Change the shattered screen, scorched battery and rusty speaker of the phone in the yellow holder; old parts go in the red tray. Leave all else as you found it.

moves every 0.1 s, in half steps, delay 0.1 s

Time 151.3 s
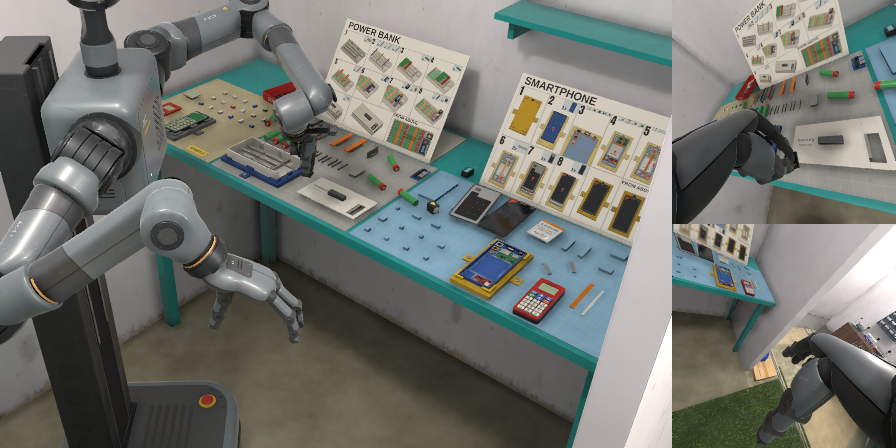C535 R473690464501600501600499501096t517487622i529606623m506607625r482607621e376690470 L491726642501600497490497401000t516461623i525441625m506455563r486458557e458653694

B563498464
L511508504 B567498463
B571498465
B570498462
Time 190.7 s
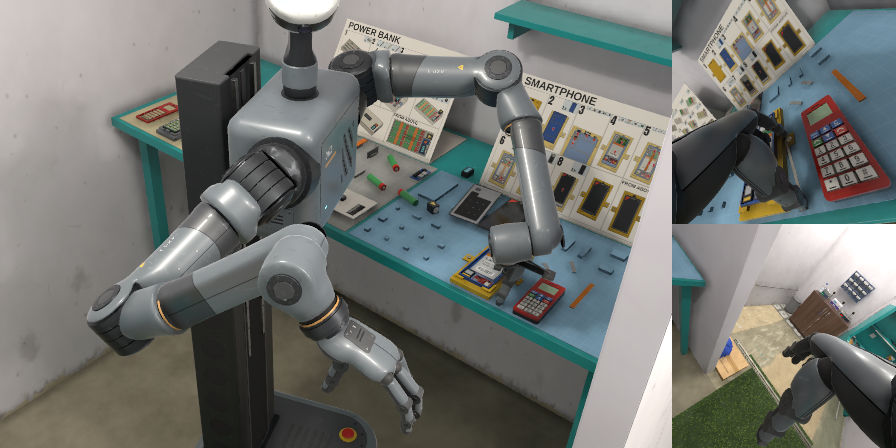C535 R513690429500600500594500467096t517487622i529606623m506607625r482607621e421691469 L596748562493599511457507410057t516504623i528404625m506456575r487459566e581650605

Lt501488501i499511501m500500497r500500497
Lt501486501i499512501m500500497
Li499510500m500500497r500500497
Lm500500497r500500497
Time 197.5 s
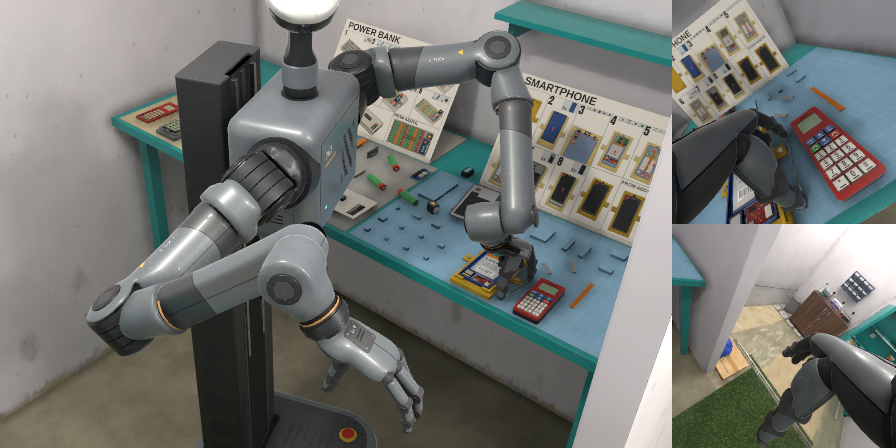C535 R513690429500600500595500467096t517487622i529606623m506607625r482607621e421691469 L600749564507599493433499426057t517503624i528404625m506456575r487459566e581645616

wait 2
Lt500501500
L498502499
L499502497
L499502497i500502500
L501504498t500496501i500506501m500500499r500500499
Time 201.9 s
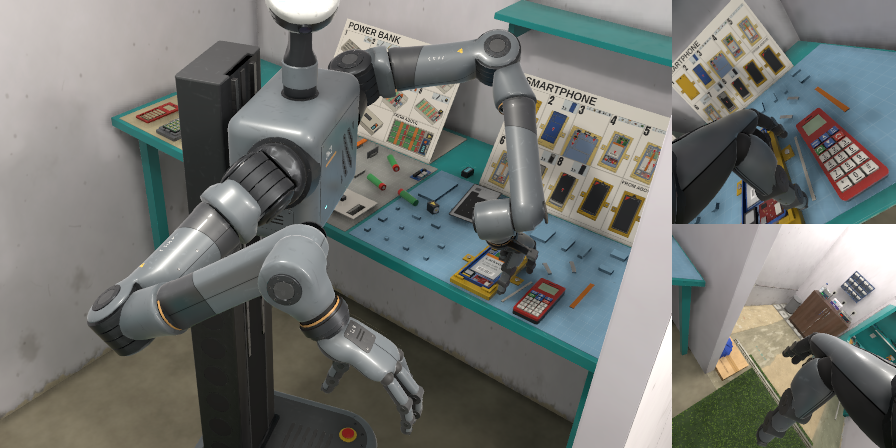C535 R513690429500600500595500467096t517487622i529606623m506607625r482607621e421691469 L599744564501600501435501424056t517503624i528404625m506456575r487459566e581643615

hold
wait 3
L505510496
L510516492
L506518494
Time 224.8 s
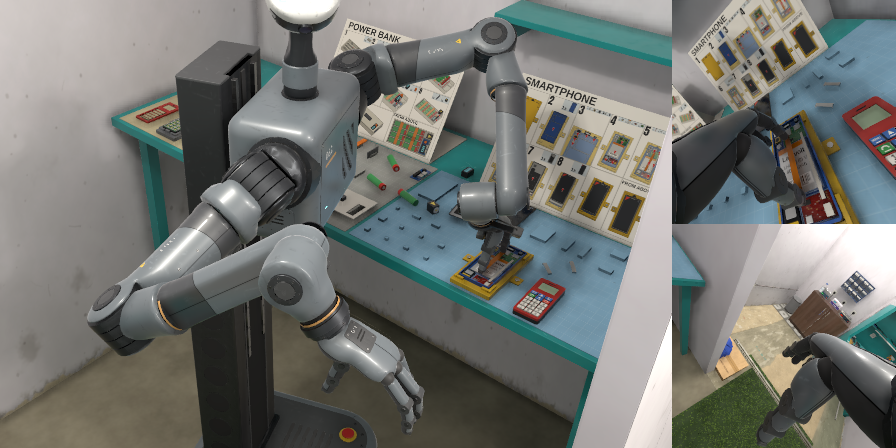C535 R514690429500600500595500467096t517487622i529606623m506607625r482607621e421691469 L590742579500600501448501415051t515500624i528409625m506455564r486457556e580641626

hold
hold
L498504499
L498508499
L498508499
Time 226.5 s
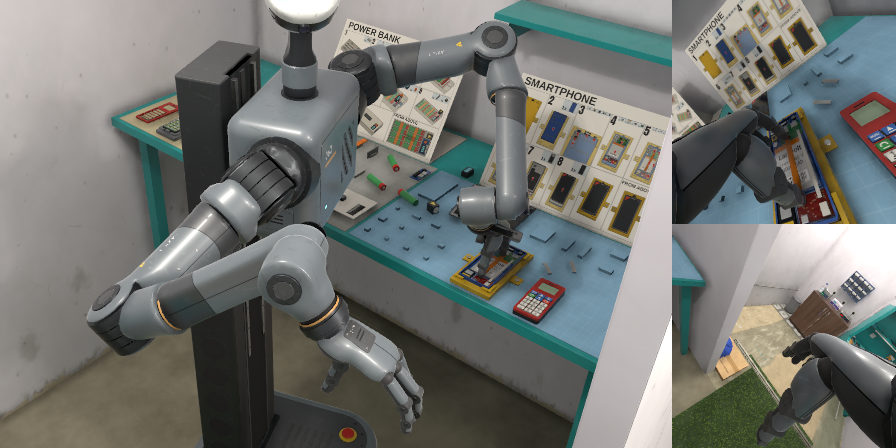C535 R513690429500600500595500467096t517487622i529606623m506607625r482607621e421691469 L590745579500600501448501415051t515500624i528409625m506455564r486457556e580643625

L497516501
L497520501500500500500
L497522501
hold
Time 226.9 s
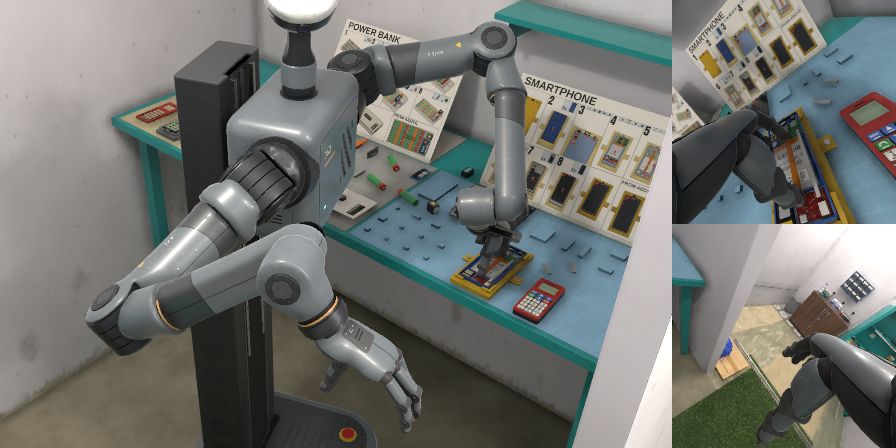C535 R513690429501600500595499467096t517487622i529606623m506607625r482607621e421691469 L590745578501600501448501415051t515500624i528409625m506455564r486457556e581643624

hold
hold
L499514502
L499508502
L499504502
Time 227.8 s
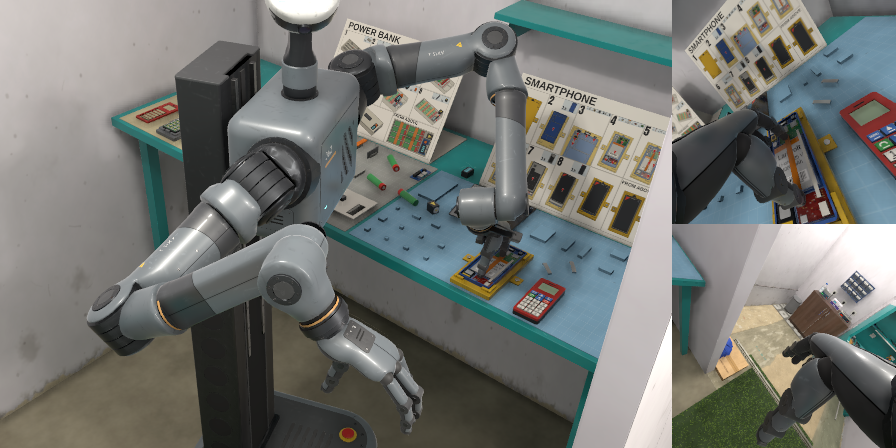C535 R513690429500600500594500467096t517487622i529606623m506607625r482607621e421691469 L590745579500600501448501415051t515500624i528409625m506456565r487458558e581643625

Lt502503500i501495500m500500506r500502507
Lt502504499i501494499m500500505r500501505
L499502502t501504499r500500503
L497498501i500497499
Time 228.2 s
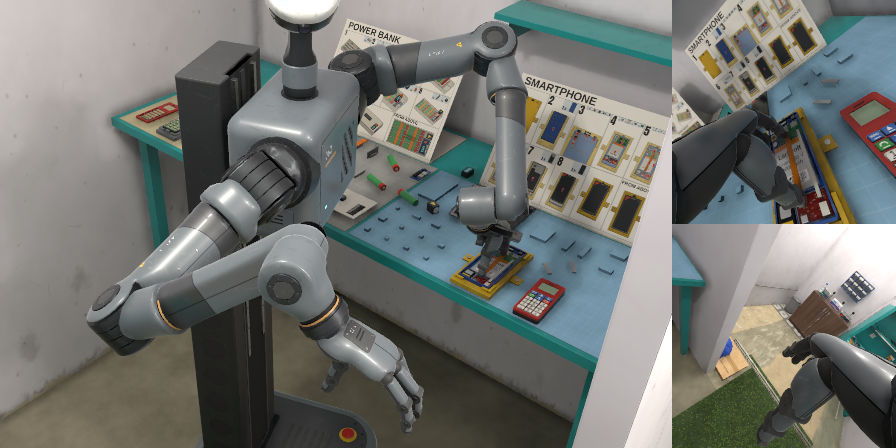C535 R513690429500600500595500467096t517487622i529606623m506607625r482607621e421691469 L590745579500600501448501415055t516502624i528405625m506456574r487460566e580643625

L497492501t501503500i500499500
L497488501t501501500i500501500
L497486501t500499500
L497484501
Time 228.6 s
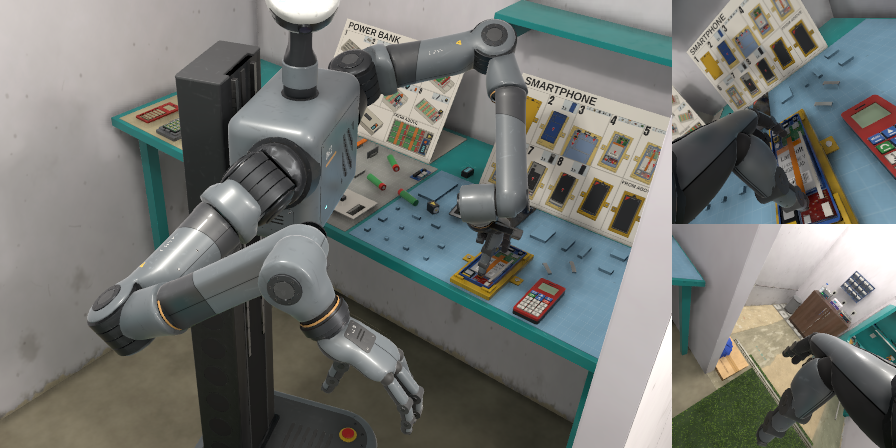C535 R513690429500600500595500467096t517487622i529606623m506607625r482607621e421691469 L590743579500600501448501415058t517505623i528404625m506456575r487460566e580642625

L497484501
L497490501
hold
hold
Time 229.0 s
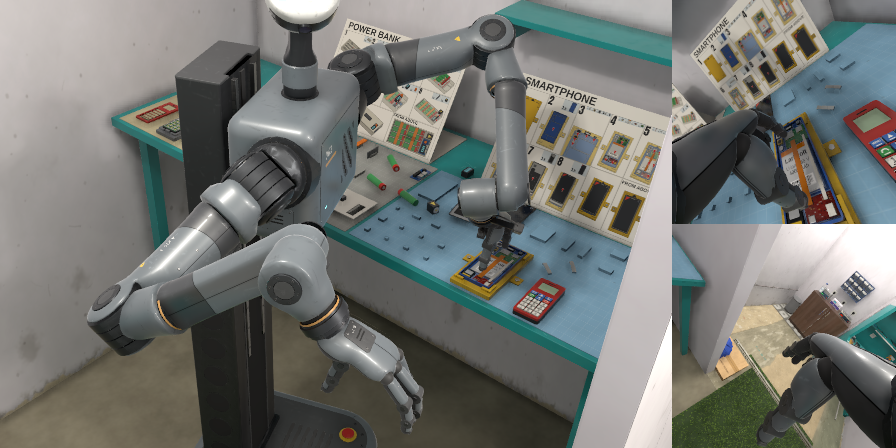C535 R513690429500600500595500467096t517487622i529606623m506607625r482607621e421691469 L590740579500600501448501415057t517503623i528404625m506456575r487460566e580640627

hold
L518502501500484500500t500492500i500507500
L538502502500468500500t500487500i499512500
L554502504498458499500t500486500i499513500
L564504506498450499500t500487500i499513500e507524485
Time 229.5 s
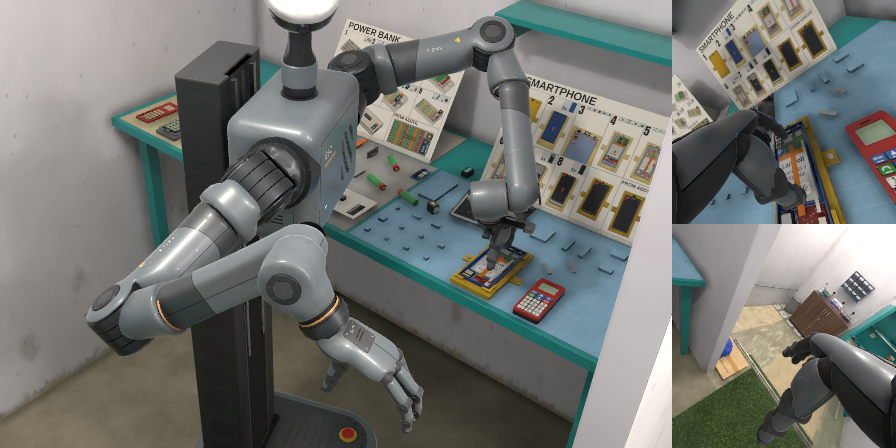C535 R513690429500600500594500467096t517487622i529606623m506607625r482607621e421691469 L594740579500600501458501409046t517496623i527411625m506456575r487460566e580641627

L569502506498446499500t500488500i499513500
L570502504498446499500t500490500i499512500
L567502505498446499500t500492500i499512500
L562504505498448499500t500493500i500504500
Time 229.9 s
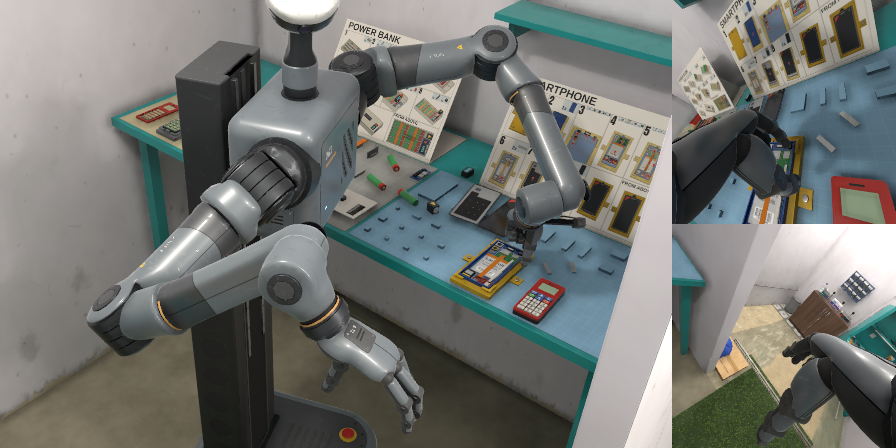C535 R513690429500600500594500467096t517487622i529606623m506607625r482607621e421692469 L609740580500600500496500400023t517481623i526428625m506456575r487460566e581646625

L545516503498464499500t500492500i500505500
L521524503499482497500t500499500i500504499
L506518501499494497500t500501500i500502500
Lt500501500
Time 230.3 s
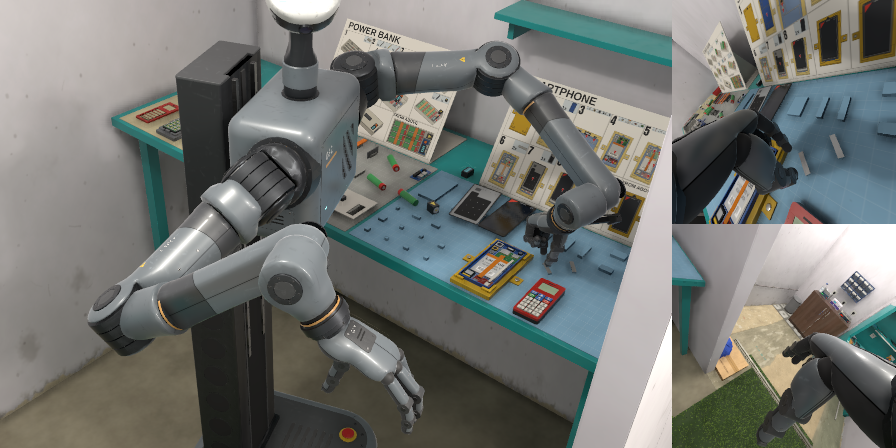C535 R514690429500600500595500467096t517487622i529606623m506607625r482607621e421692469 L619743581500600499523499403011t517474623i525435625m506456575r487460566e582653622

Lt500493499i499506499m500500499r500500499
L496500502500500500500t500498500i500501500m500500501r500499500
Lt500498500i500502500m500500501
Li500497501r500500501
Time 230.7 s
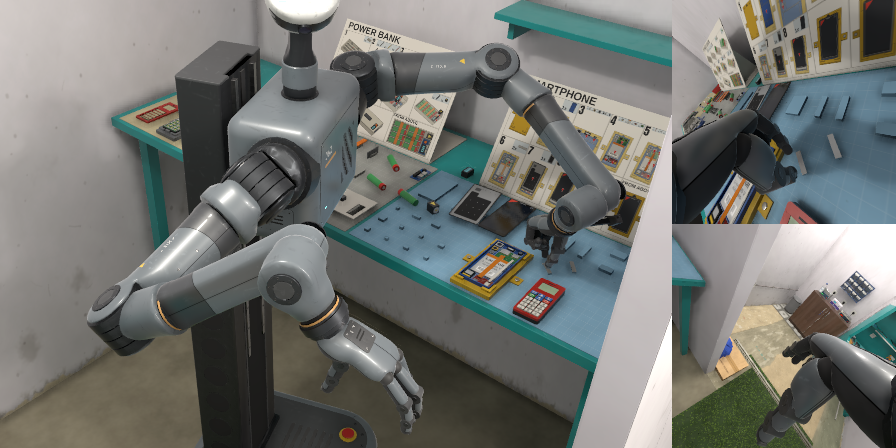C535 R513690429500600500595500467096t517487622i529606623m506607625r482607621e421692469 L619744581500600499524499403007t517471623i525439624m506456575r487460566e582653621

hold
hold
Lm500500499
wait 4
Lt500503500i501497500
hold
hold
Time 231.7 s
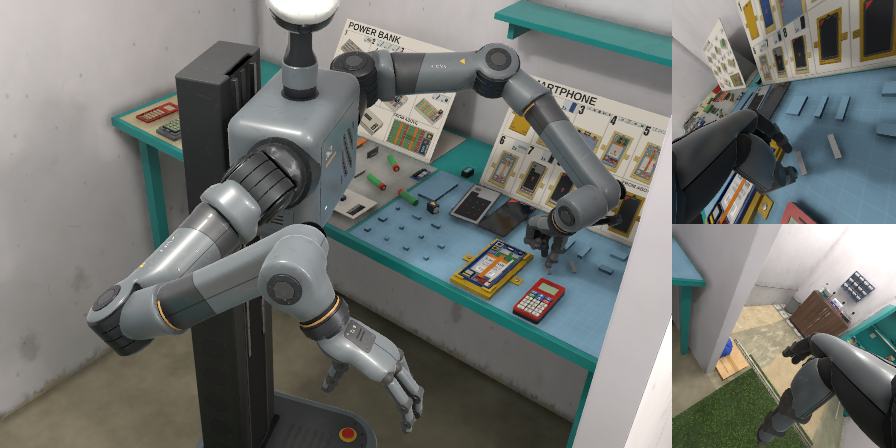C535 R513690429500600500595500467096t517487622i529606623m506607625r482607621e421692469 L619744581500600499524499403011t517473623i525435625m506456575r487460567e582653621

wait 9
L503510502500498500500
L510516503500496500500
L505518503
L499514502
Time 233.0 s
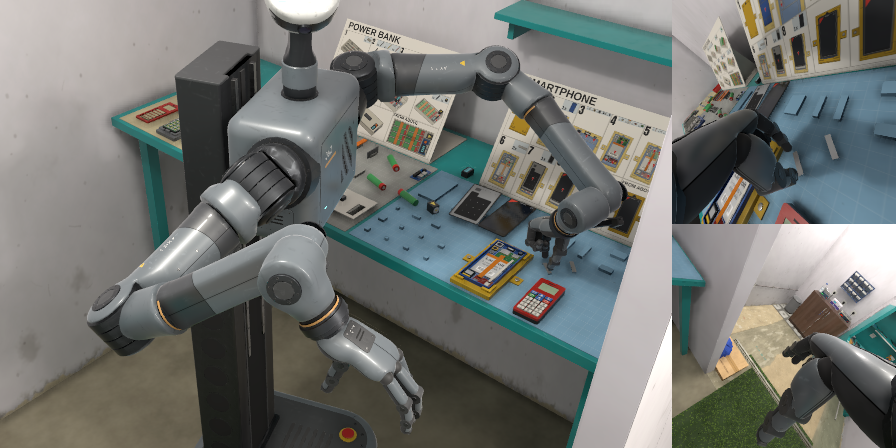C535 R513690429500600500595500467096t517487622i529606623m506607625r482607621e421692469 L621746581500600499526499403013t517474623i525433625m506456575r487460567e582655621

L497512501
L496510502
L496508502
L497508501
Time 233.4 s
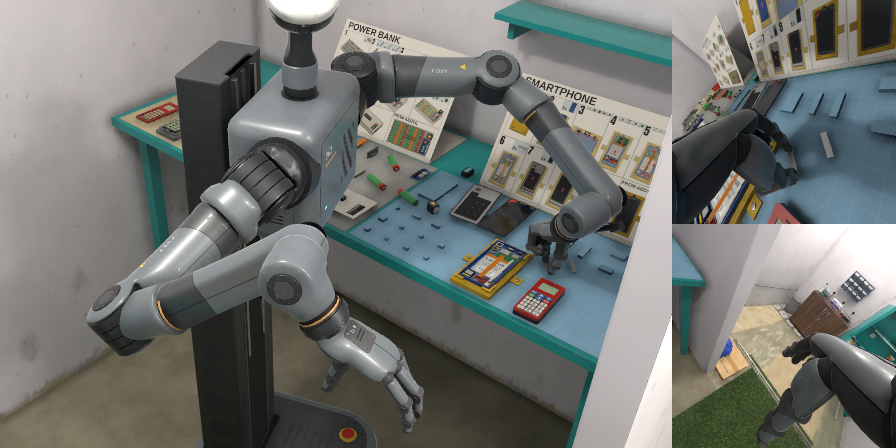C535 R513690429500600500595500467096t517487622i529606623m506607625r482607621e421692469 L621748581500600499526499403013t517474623i525433625m506456575r487460567e583656620

L497506501
hold
Li500499500
hold
hold
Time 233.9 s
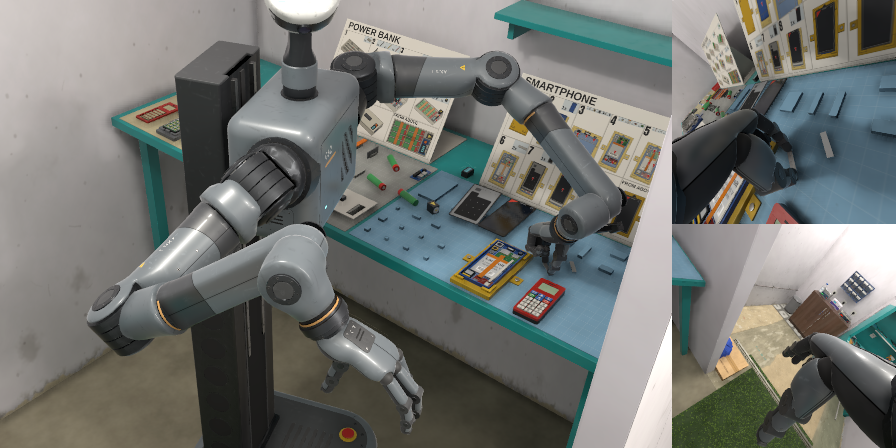C535 R513690429500600500595500467096t517487622i529606623m506607625r482607621e421692469 L621749581500600499526499403013t517474623i525433625m506456575r487460567e583657620

hold
Lt500498500i500502500
Lt500492500i499507500
Lt500498500i500503500
Lt500494499i499506498m500500499r500500499
Lt501490497i499512496m500500497r500500497
Lt501488497i499513496
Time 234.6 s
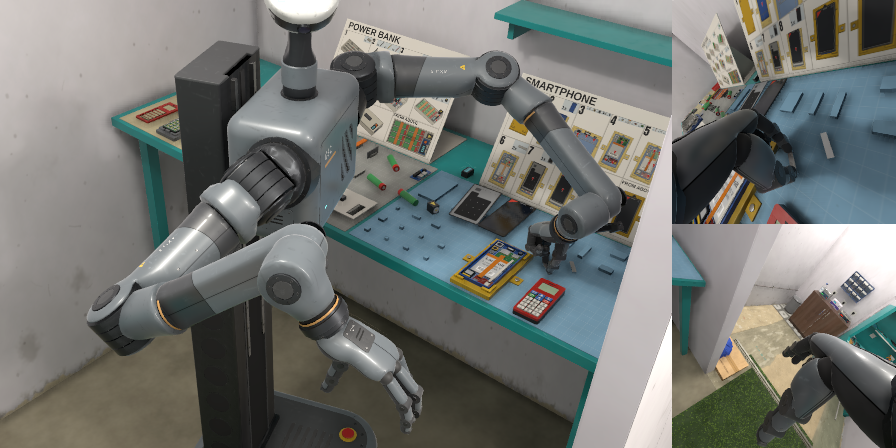C535 R513690429500600500595500467096t517487622i529606623m506607625r482607621e421692469 L621749581500600499526499403008t517471623i525436624m506456574r487460566e582657620

Lm500500497r500500497
Lm500500497r500500497
Lm500500497r500500497
L497504501m500500497r500500497
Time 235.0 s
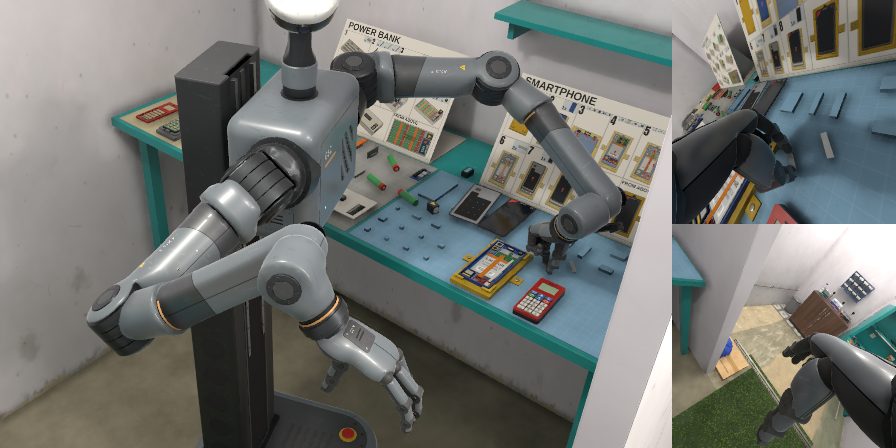C535 R513690429500600500595500467096t517487622i529606623m506607625r482607621e421692469 L621748581500600499526499403008t516470623i525436625m506456570r487460562e583657620

L497502501500500500500
Lm500500497r500499497
L497500501
L497498501m500500497r500499498
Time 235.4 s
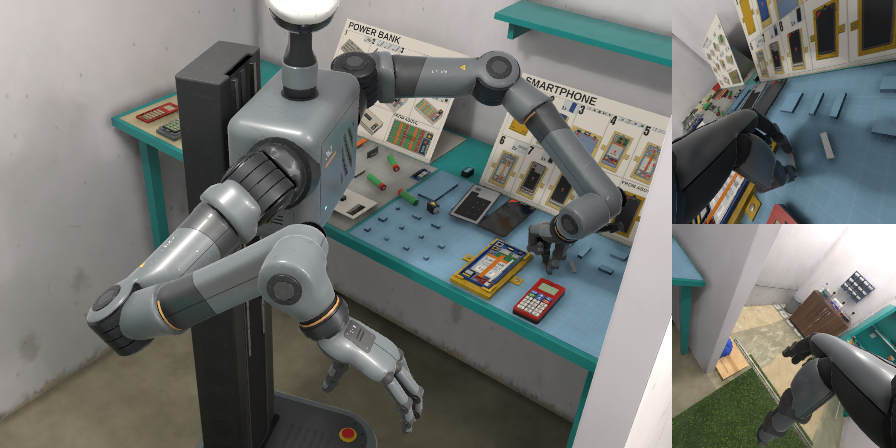C535 R513690429500600500595500467096t517487622i529606623m506607625r482607621e421692469 L621748581500600500526500403008t516470623i525436625m506456566r487459559e583657620

L497496501
L497492501m500499498r500499499
L496488502
L496482502
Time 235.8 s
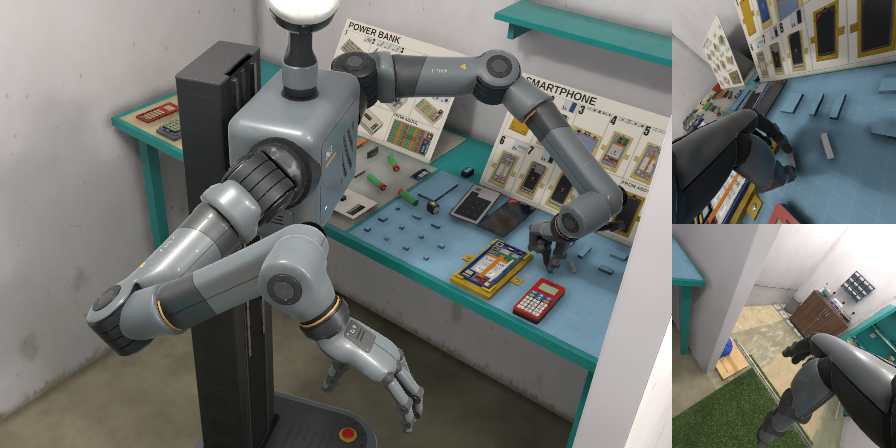C535 R513690429500600500594500467096t517487622i529606623m506607625r482607621e421692469 L621747581500600499526499403008t516470623i525436625m506455564r487458557e583656620

L497478501
L496484500
L496494500
hold
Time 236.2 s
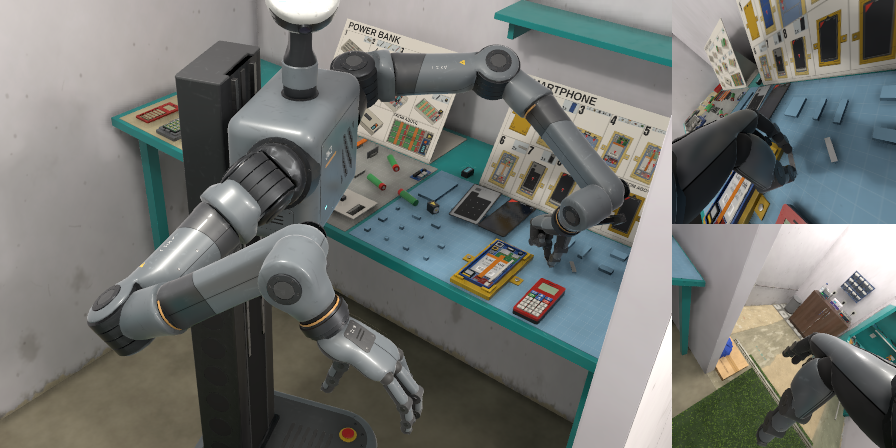C535 R513690429500600500595500467096t517487622i529606623m506607625r482607621e421692469 L621744581500600499526499403008t516470623i525436625m506455563r487458557e582654621

hold
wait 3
L483488497500492500500
L467478489500482500500
L440484480500466500500
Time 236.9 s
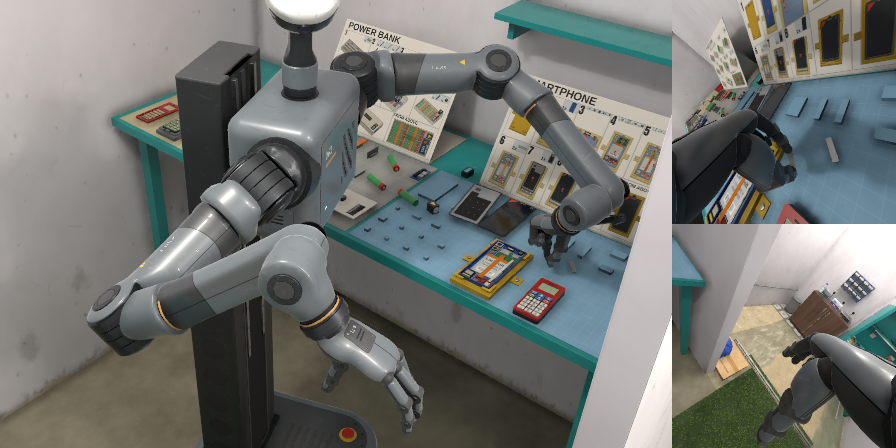C535 R514690429500600500595500467096t517487622i529606623m506607625r482607621e421692469 L619742580500600499530499405008t516470623i525436625m506455563r487458557e582653622

L417496471500452500500
L404500466500444500500
L398502464500440500500
L399502465500442500500
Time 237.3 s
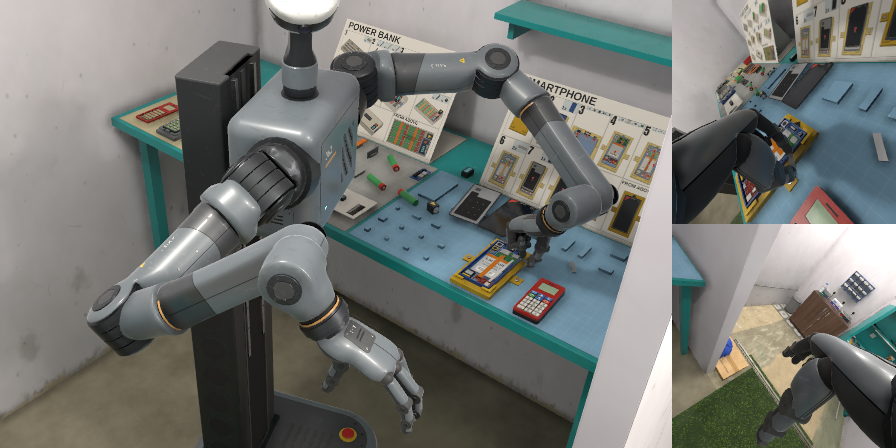C535 R513690429500600500595500467096t517487622i529606623m506607625r482607621e421692469 L605740575501600499557499418008t516470623i525436625m506455563r487458557e582654623

L407502468500446500500e501518503
L429504474499458502500e500512496
L452510483499472502500e501514498
L475508492499486502500
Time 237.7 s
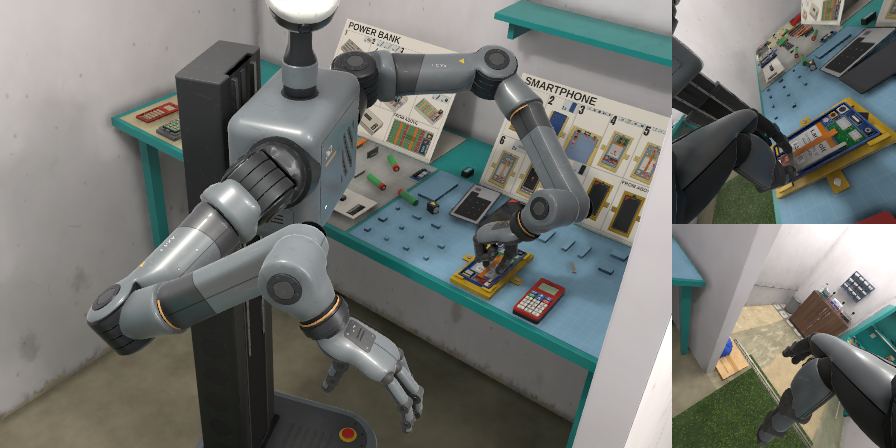C535 R513690429500600500595500467096t517487622i529606623m506607625r482607621e421692469 L586741567502600500584499445008t516470623i525436625m506455563r487458557e582656626

hold
hold
hold
hold
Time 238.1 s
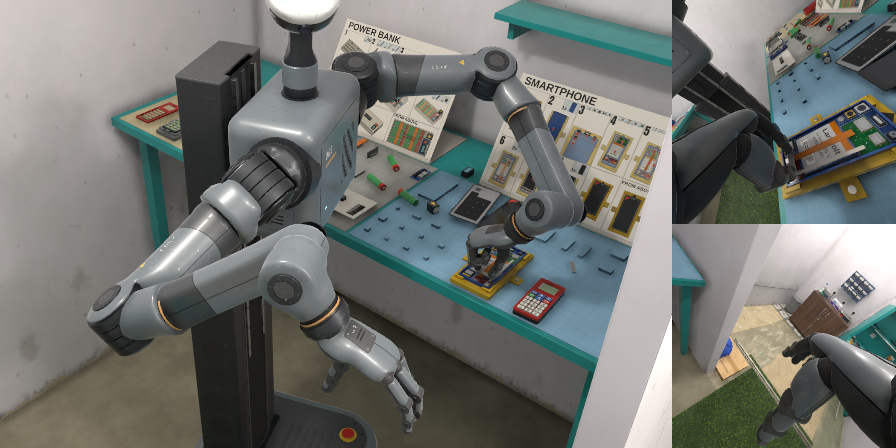C535 R513690429500600500595500467096t517487622i529606623m506607625r482607621e421692469 L583742566501600499587499450008t516470623i525436625m506455563r487458557e582657627

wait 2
L496506502
L496510502
L497510501
L499508502
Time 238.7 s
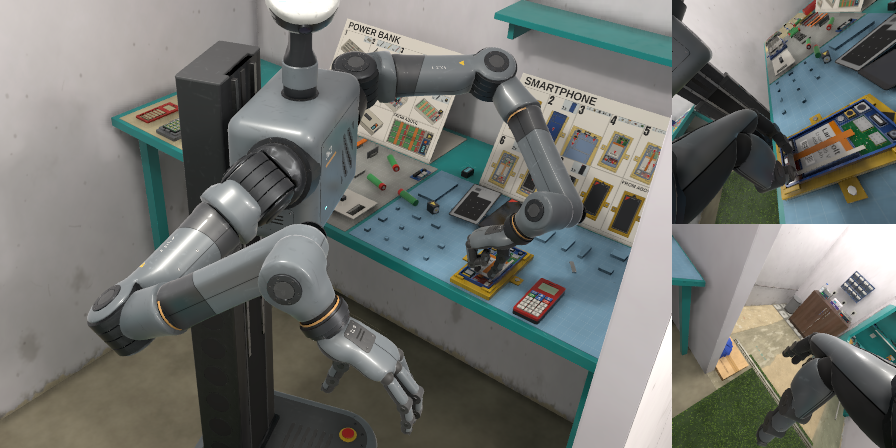C535 R513690429500600500595500467096t517487622i529606623m506607625r482607621e421692469 L583742566501600499587499450008t516470623i525436625m506455563r487458557e582658627

L497508501
L497508501
L497506501
L496506502
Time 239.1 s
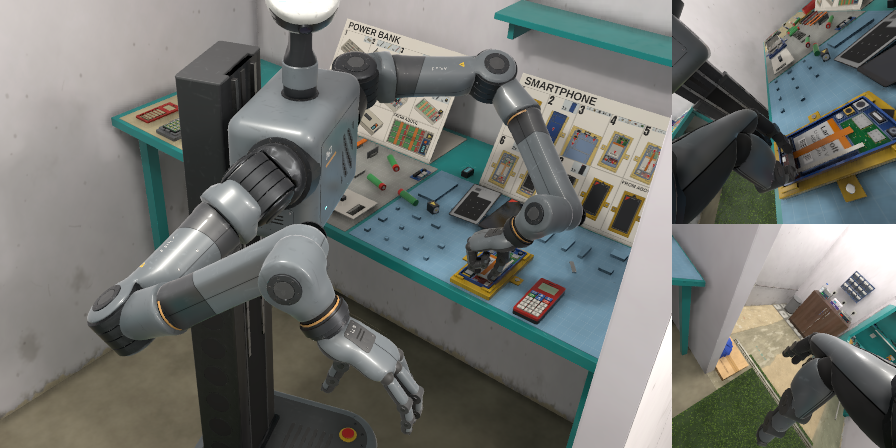C535 R513690429500600500595500467096t517487622i529606623m506607625r482607621e421692469 L584744566501600499587499450008t516470623i525437625m506455563r487458557e582658626

L497506501
L497508501
L497512501
L497514501
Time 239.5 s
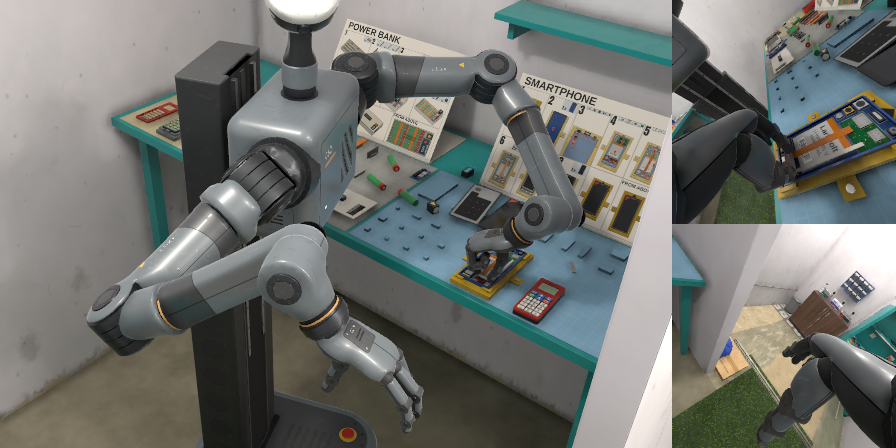C535 R513690429500600500595500467096t517487622i529606623m506607625r482607621e421692469 L584744566501600499587499450008t516471623i525437625m506455563r487458557e582659626

L497518501
L497520501
L499520502
hold
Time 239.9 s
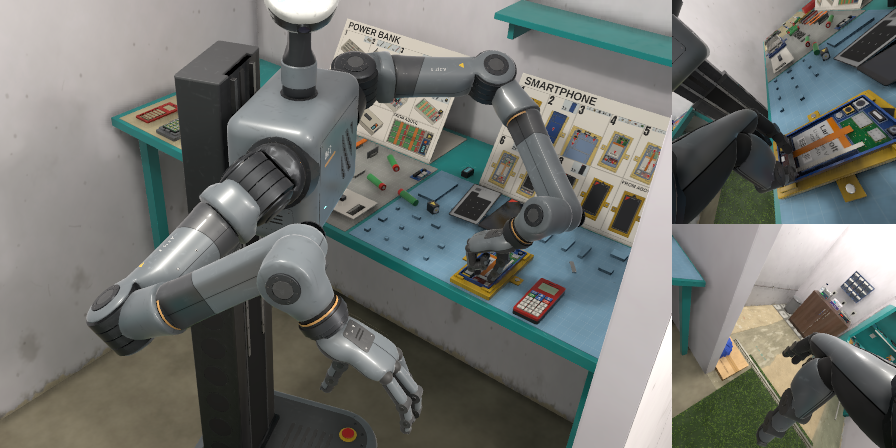C535 R513690429500600500595500467096t517487622i529606623m506607625r482607621e421691469 L583745566501600500587499450008t516471623i525437624m506455563r487458557e582659626

hold
L499514502
L499510502
L499506502
L497504501t502488497
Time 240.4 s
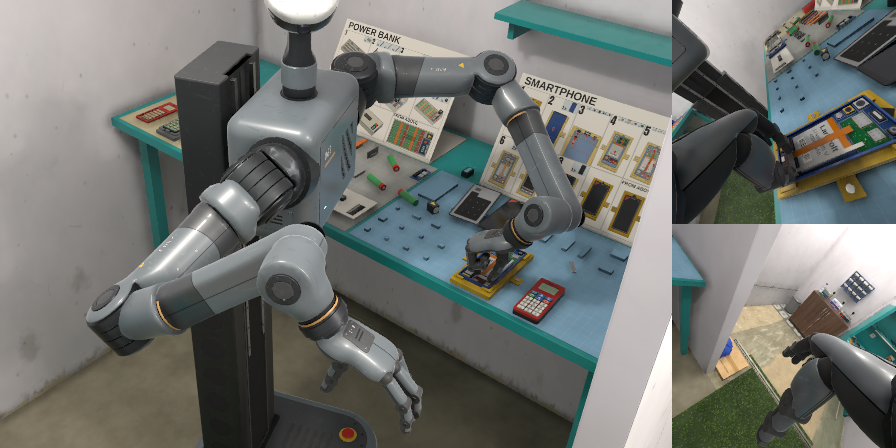C535 R513690429500600500595500467096t517487622i529606623m506607625r482607621e421692469 L583745566501600500587499450008t516471623i525437624m506455563r487458557e582659626

Lt502492498i500507498m500501503r500500502
Lt501498500i500501500m500500506r500501505
Lt501502500i500497500m500502508r500500507
Lt501503500i500496500m500501508r500501506
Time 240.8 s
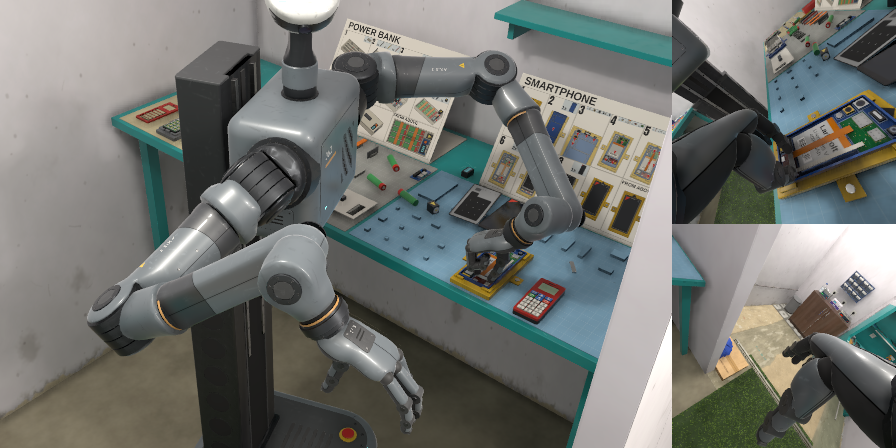C535 R513690429500600500594500467096t517487622i529606623m506607625r482607621e421692469 L583745566501600500587499450008t516471623i525437624m506456566r487458559e582659626

Li500496501m500500506r500501505
L498502503t501504500i500496501
L498498503i500497501
L499492502
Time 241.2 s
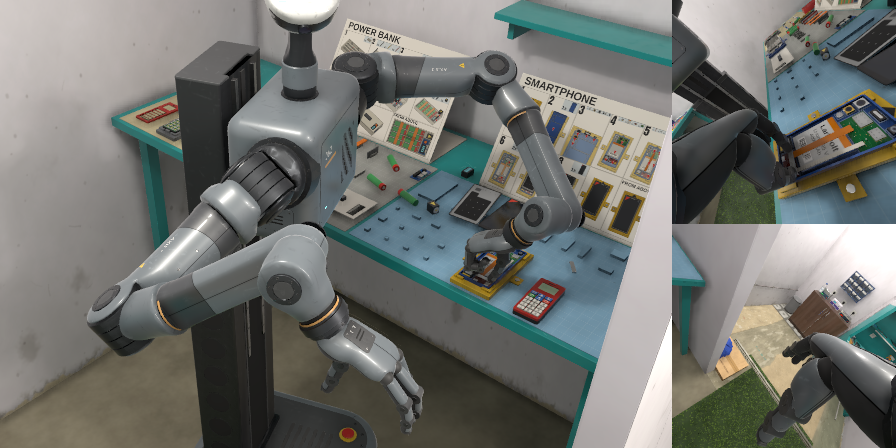C535 R513690429500600500594500467096t517487622i529606623m506607625r482607621e421692469 L583745566501600499587499450011t517473623i525434625m506456575r487459566e582659626

L497488501t500500501
L497486501t500499500i500501500
L497484501
L497482501
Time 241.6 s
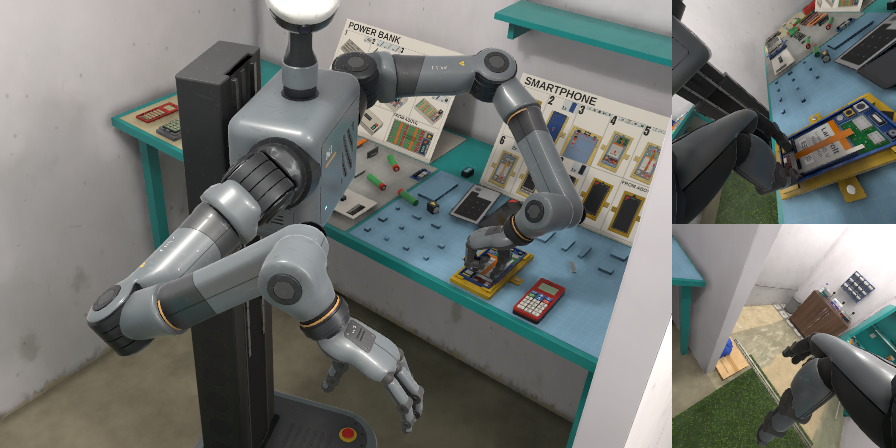C535 R513690429500600500595500467096t517487622i529606623m506607625r482607621e421692469 L584742566501600499587499450014t517475624i525432625m506456575r487459567e582658627

hold
L497496501
hold
hold
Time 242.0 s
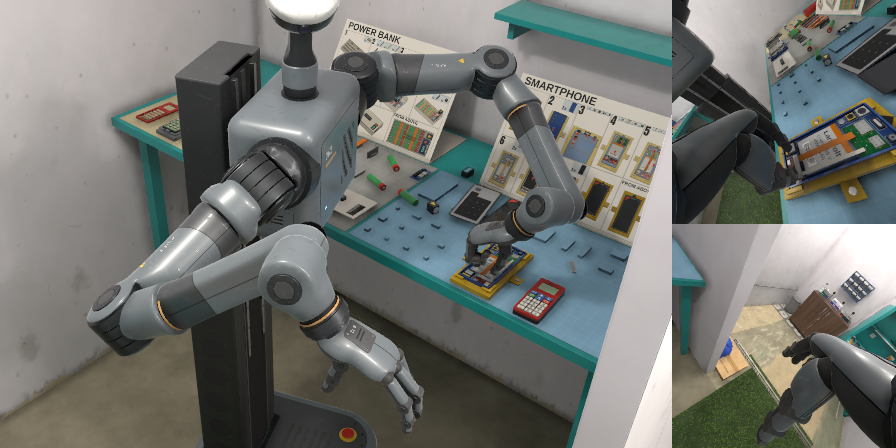C535 R513690429500600500595500467096t517487622i529606623m506607625r482607621e421692469 L584740566501600499587499450013t517474623i525434625m506456575r487459567e582656627

L516502508500510500500t500498500i500502500
L540502515500520500500i500504499
L565502520501530498500t500494499i499507498m500500498r500500498
L582504526501540498500t499502500i500497500m500500499r500501500
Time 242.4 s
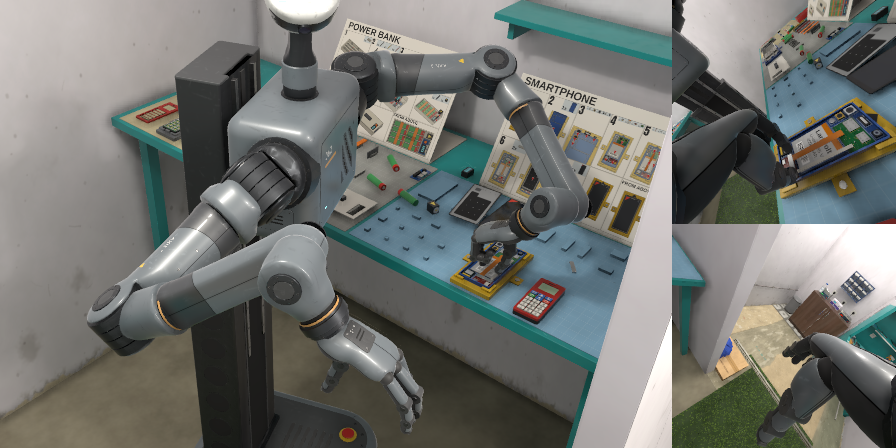C535 R513690429500600500595500467096t517487622i529606623m506607625r482607621e421692469 L588740568500600499583499444010t517473623i525435625m506456575r487459567e582656626

L595504531500546500500m500500501r500500501
L603502534500550500500m500500501r500500501
L605502535501550498500
L605502535501550498500
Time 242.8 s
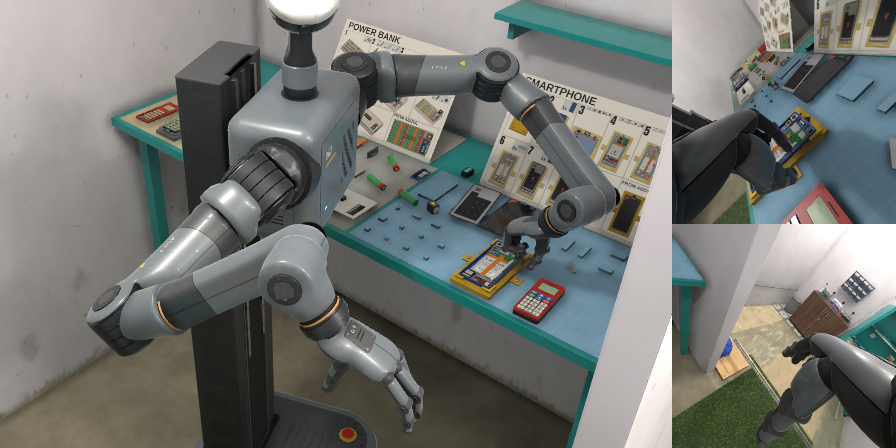C535 R513690429500600500595500467096t517487622i529606623m506607625r482607621e421692469 L608740574500600499561499421013t517474623i525433625m506456575r487460567e582656622

L595502531501546498500
L583504529499542497500
L555516521499528497500
L528524512499516497500
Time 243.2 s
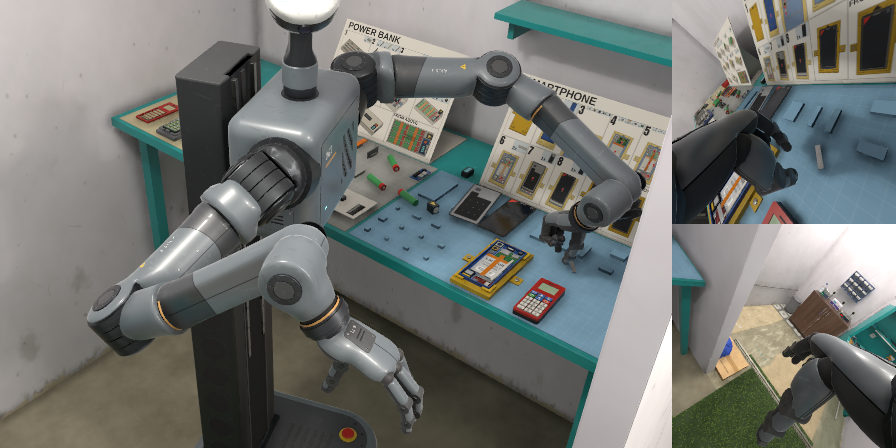C535 R513690429500600500594500467096t517487622i529606623m506607625r482607621e421692469 L629741581499600499531499405014t516474623i525433625m506456575r487460567e582656617

L509520505
hold
L495500501501500498500
hold
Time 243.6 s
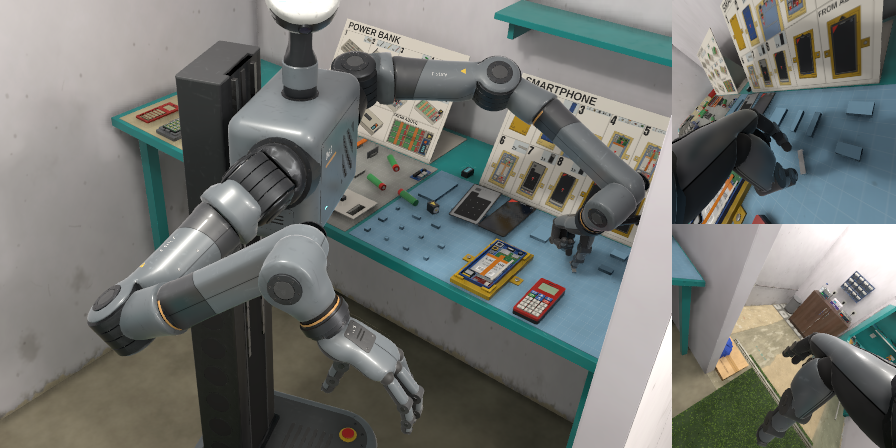C535 R513690429500600500594500467096t517487622i529606623m506607625r482607621e421692469 L634744582500600499524499403014t516474623i525433625m506456575r487460567e583658616

hold
hold
hold
L500504504500508500500
L504508505500516500500
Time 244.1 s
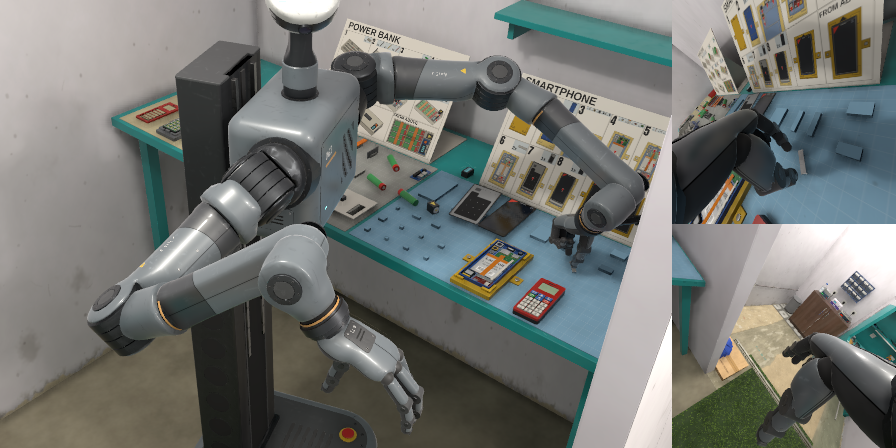C535 R513690429500600500595500467096t517487622i529606623m506607625r482607621e421692469 L634744582500600499523499403014t516474623i525433625m506456575r487460567e583658616

L506510506500520500500
L506510506500520500500
L504512505
L498512503498504499500
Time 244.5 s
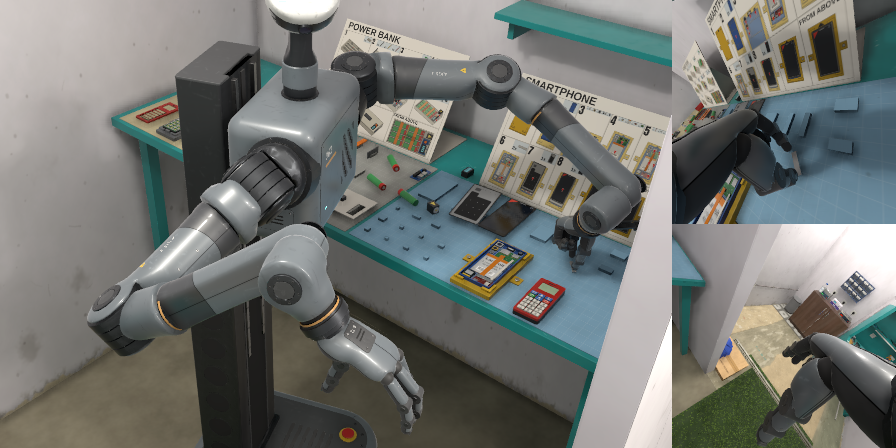C535 R513690429500600500595500467096t517487622i529606623m506607625r482607621e421692469 L636746583500600499510499400014t516474623i525433625m506456575r487460567e583657616

L495512501
L496510502
L497510501
L497506501
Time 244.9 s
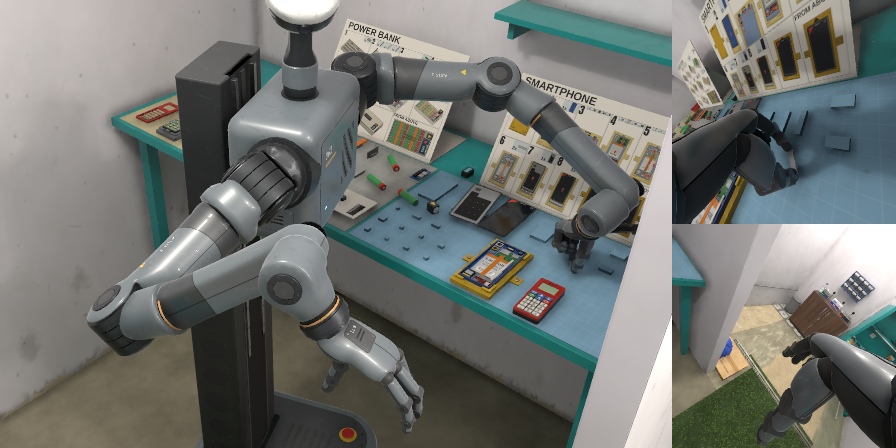C535 R513690429500600500595500467096t517487622i529606623m506607625r482607621e421692469 L636749583500600499509499400014t516474623i525433625m506456575r487460567e583659616

hold
Lt501500501
L496504502
Li500501500
Lt501501500
hold
Lt501497500i500503500
Lt500493500i499508500
Lt500497500i499505500
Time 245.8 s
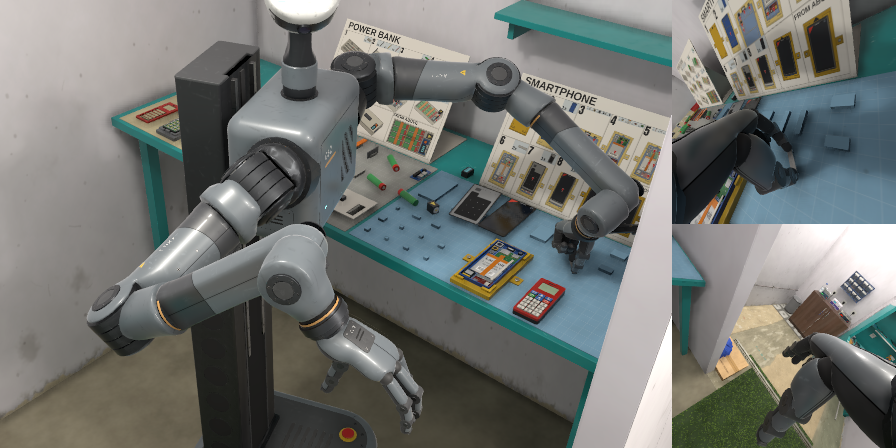C535 R513690429500600500595500467096t517487622i529606623m506607625r482607621e421692469 L636749583500600498509498400012t517474624i525433625m506456575r487460567e583659616

Lt501493498i500507498m500500499r500500499
Lt501488497i499513496m500500497r500500497
Lt501486496i499514495
Lm500500497r500500497
Lm500500497r500500497
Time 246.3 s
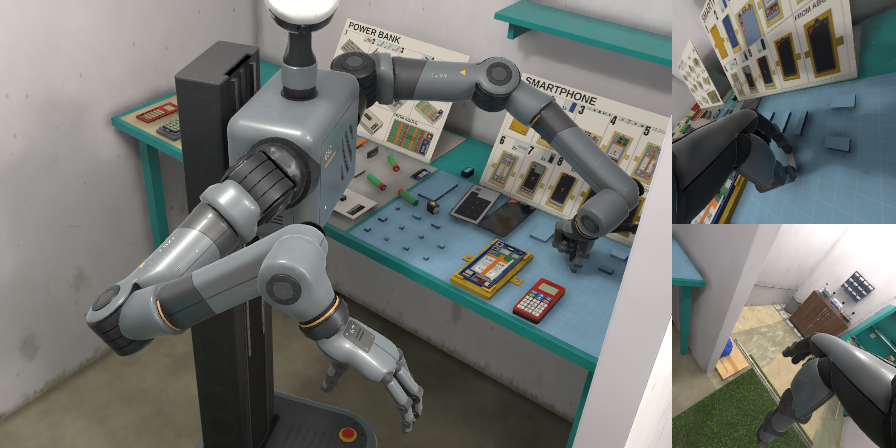C535 R513690429500600500595500467096t517487622i529606623m506607625r482607621e421692469 L636748583500600499509499400008t516471624i525437625m506456572r487460564e583659616

Lm500500497r500500497
hold
L496504500m500500497r500500497
L496502500
hold
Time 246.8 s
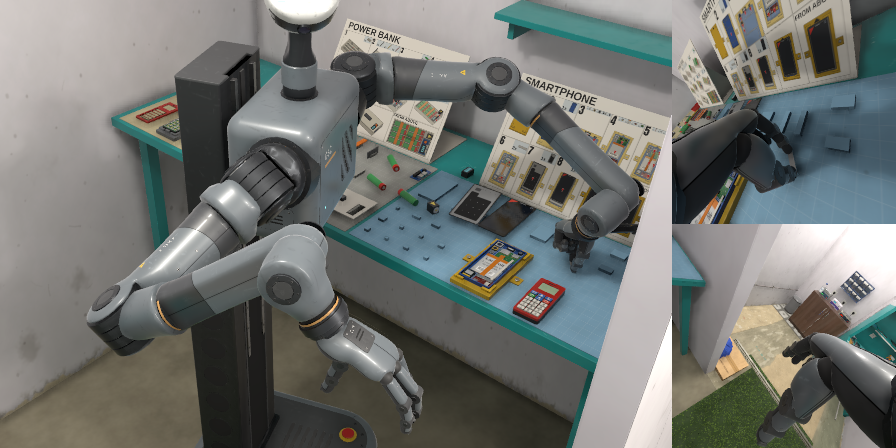C535 R513690429500600500595500467096t517487622i529606623m506607625r482607621e421692469 L636748583500600499509499400008t516471623i525437625m506456568r487460560e583659616

L496498502m500500497r500499498
L496496502500500500500
L497492501
L496488500m500499498r500499499
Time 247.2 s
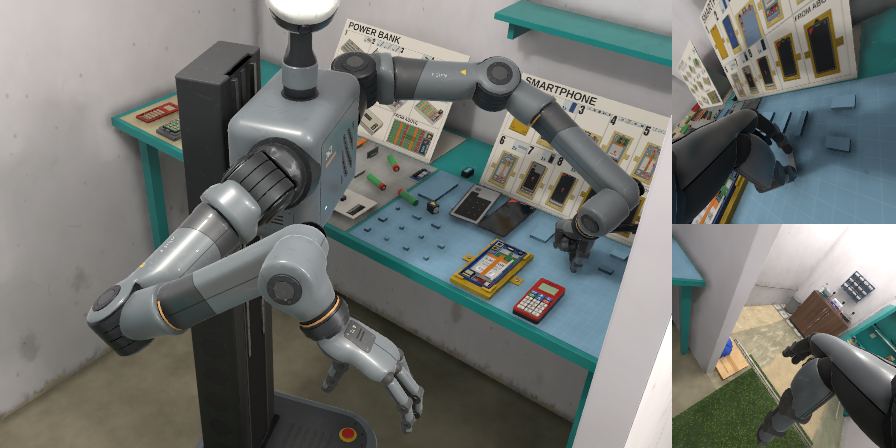C535 R513690429500600500595500467096t517487622i529606623m506607625r482607621e421692469 L636748583500600499509499400008t516471623i525437625m506456565r487459557e583658616

L495482501
L495478501
L496484502
hold
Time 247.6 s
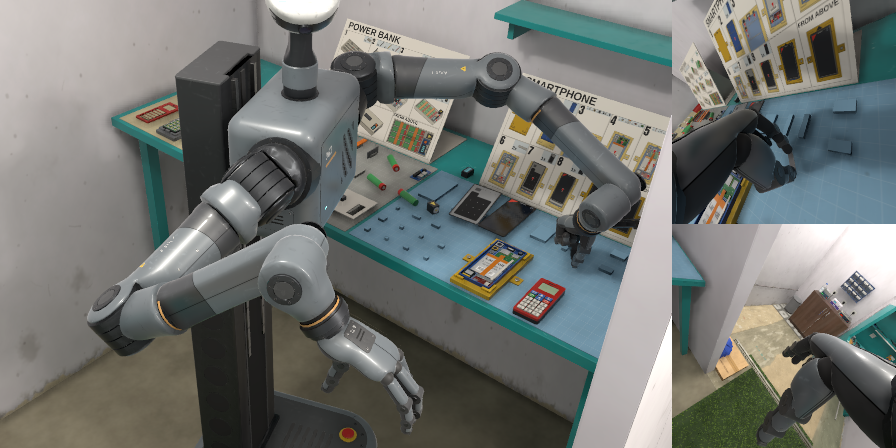C535 R513690429500600500594500467096t517487622i529606623m506607625r482607621e421692469 L636745583500600499509499400008t516471623i525437625m506455563r487458557e582656617

L496500502
hold
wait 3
L480488502500488500500
L461478502500474500500e499496495
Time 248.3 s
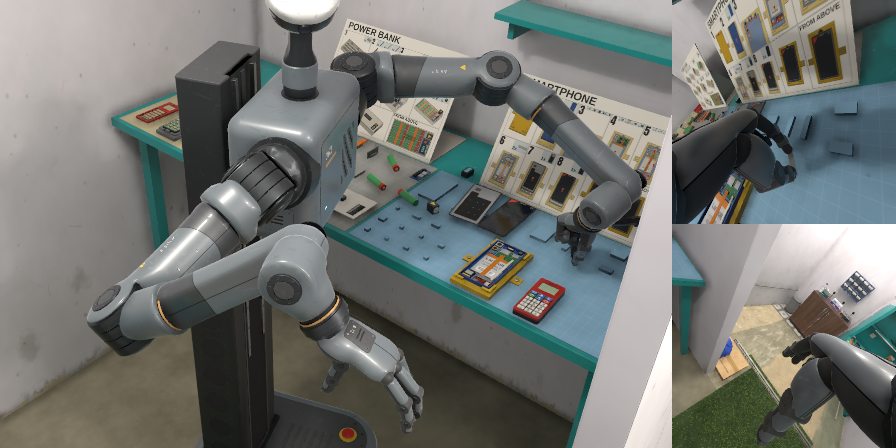C535 R513690429500600500595500467096t517487622i529606623m506607625r482607621e421692469 L636744583500600499509499400008t516471623i525437625m506455563r487458557e582656618

L439482505501456498500
L420494506502442501500
L413502506502436501500
L411504505500434500500
